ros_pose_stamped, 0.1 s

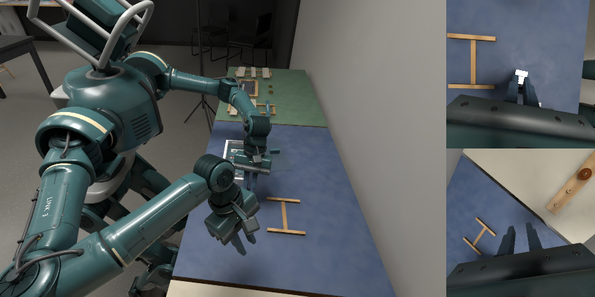R 449 -320 134, 34 -8 -94, -61 -78 -15, 24. L 452 -93 61, -6 -36 -93, -99 17 0, 11. Base. Camera 433 -629 645, -9 78 -62, 99 12 0
right_pose: {position: {x: 0.4490, y: -0.3199, z: 0.1343}, orientation: {x: -0.927, y: 0.330, z: -0.177, w: 0.018}}
right_gripper: {position: 0.0238}
left_pose: {position: {x: 0.4521, y: -0.0929, z: 0.0614}, orientation: {x: 0.634, y: -0.751, z: 0.120, w: 0.139}}
left_gripper: {position: 0.0108}
base: {forward: 0.0000, left: 0.0000, turn_left: 0.000}

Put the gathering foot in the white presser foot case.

right_pose: {position: {x: 0.4489, y: -0.3201, z: 0.1345}, orientation: {x: -0.927, y: 0.330, z: -0.177, w: 0.017}}
left_pose: {position: {x: 0.4452, y: -0.0559, z: 0.0794}, orientation: {x: 0.721, y: -0.668, z: 0.136, w: 0.123}}
left_gripper: {position: 0.0000}
